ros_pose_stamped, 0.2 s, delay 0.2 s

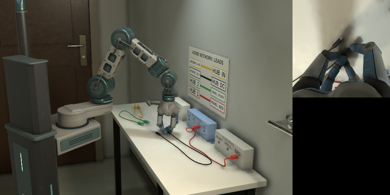R 371 -338 21, 1 4 -100, 94 -33 0, 3, tips 0 -11 158, 47 0 158, 0 11 158, 7 0 143. Base. Camera -942 -1349 666, 72 63 -28, 66 -75 0
pose: {position: {x: 0.3707, y: -0.3376, z: 0.0205}, orientation: {x: -0.816, y: -0.578, z: -0.018, w: 0.012}}
gripper: {position: 0.0030}
thumb: {thumb_x: 0.0000, thumb_y: -0.0108, thumb_z: 0.1581}
index: {index_x: 0.0474, index_y: 0.0000, index_z: 0.1584}
middle: {middle_x: 0.0000, middle_y: 0.0112, middle_z: 0.1584}
ring: {ring_x: 0.0073, ring_y: 0.0000, ring_z: 0.1431}
base: {forward: 0.0000, left: 0.0000, turn_left: 0.000}

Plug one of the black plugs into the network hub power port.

pose: {position: {x: 0.3707, y: -0.3378, z: 0.0195}, orientation: {x: -0.816, y: -0.578, z: -0.016, w: 0.011}}
gripper: {position: 0.0000}
thumb: {thumb_x: 0.0000, thumb_y: -0.0027, thumb_z: 0.1541}
index: {index_x: 0.0465, index_y: 0.0000, index_z: 0.1554}
middle: {middle_x: 0.0000, middle_y: 0.0003, middle_z: 0.1530}
ring: {ring_x: 0.0076, ring_y: 0.0000, ring_z: 0.1433}
base: {forward: 0.0003, left: 0.0000, turn_left: 0.001}
